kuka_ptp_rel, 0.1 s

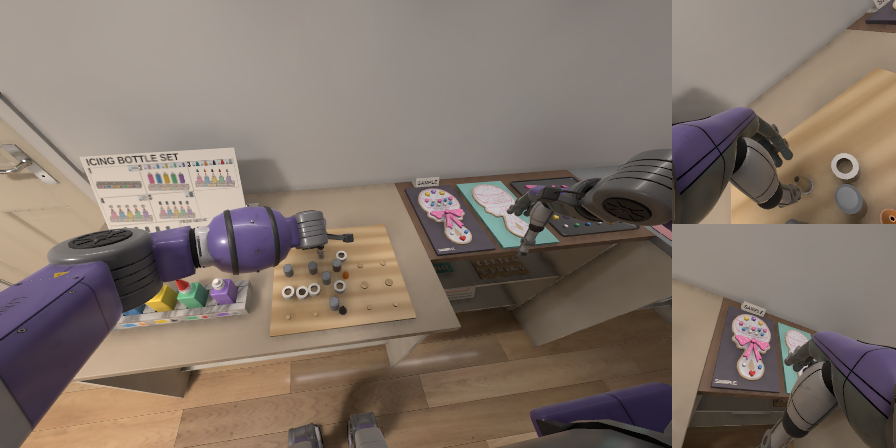R joints 110 104 -111 127 50 -64 62, 332 -450 1062, 0 0 -100, 88 -48 0, 96, tips 15 -12 123, 21 106 124, 4 106 125, -13 107 122. L joints 71 17 -96 87 26 -67 83, 481 -27 890, 0 0 -100, -100 8 0, 31, tips 15 -24 125, 24 -70 125, 6 -70 125, -10 -40 66. Torso joints 537. Base. Camera 84 -12 1430, 65 -10 -75, -15 -99 0

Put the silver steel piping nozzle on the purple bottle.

L: PTP_REL {A1 -0.80, A2 -0.41, A3 -0.19, A4 -1.22, A5 -0.74, A6 0.87, A7 0.11}
L: GRIP(31.3)
